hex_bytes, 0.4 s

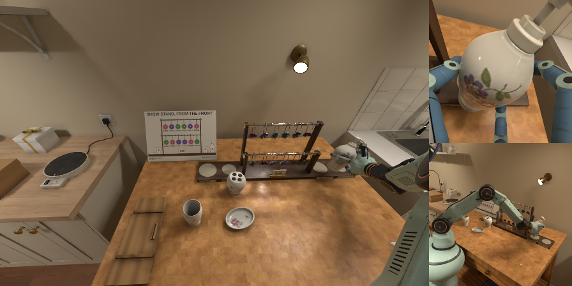R 642 532 562, 13 45 89, 95 19 -23, 84, tips 0 -62 146, 42 25 146, -34 20 146. Base. Camera 684, 0 61 79, 100 0 0

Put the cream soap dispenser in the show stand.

8B9A1EA5C9EE92F59984780080080080E7FC8007F27F7800800800800
